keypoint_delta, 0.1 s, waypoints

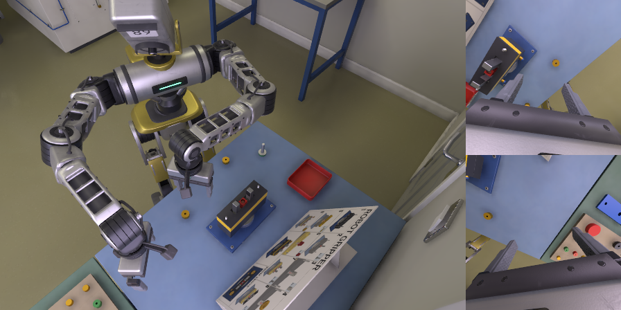R -211 772 227, 0 100 0, -1 0 -100, 110. L -108 777 434, 0 100 0, -97 0 24, 78. Base. Camera 965, 0 81 58, 100 0 0

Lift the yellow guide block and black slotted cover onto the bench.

R500500500 L570492498508501520493501479
